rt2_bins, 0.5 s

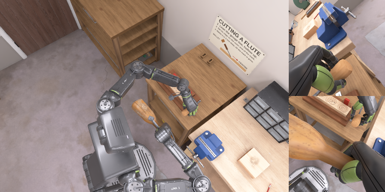R 280 35 1037, -39 13 -91, 89 33 -33, 0, tips 13 50 118, 20 40 121, 5 35 117, -11 44 118, -27 46 108. L 528 104 961, 1 -1 -100, -20 98 -2, 32, tips 16 -22 124, 20 -70 126, 4 -68 125, -13 -63 122, -27 -63 109. Base. Camera 107 -254 2278, 14 39 -91, 93 -37 -2

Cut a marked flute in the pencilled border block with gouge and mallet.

0 128 128 128 128 128 128 255 128 128 128 128 128 128 128 128 128 128 128 128 128 128 128 86 188 147 120 156 124 209 127 127 128 128 128 128 128 128 128 128 128 128 128 128 128 128 128 128
